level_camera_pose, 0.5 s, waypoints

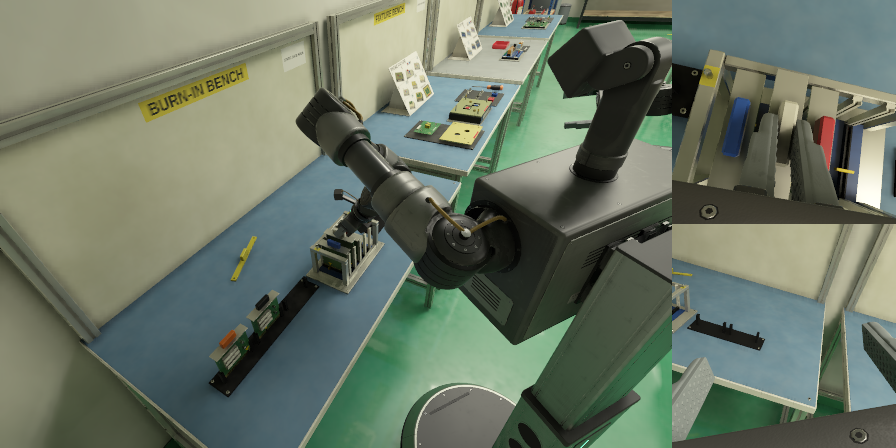R 675 433 1035, -90 21 38, 26 -42 87, 110. L -32 689 820, -52 79 32, 52 0 85, 11. Base. Camera 842, -4 63 78, 100 6 0
R669608509410521538526458587110 L492672455448579532552500585011 B500500500

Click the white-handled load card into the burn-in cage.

L492679455448579532552500585000
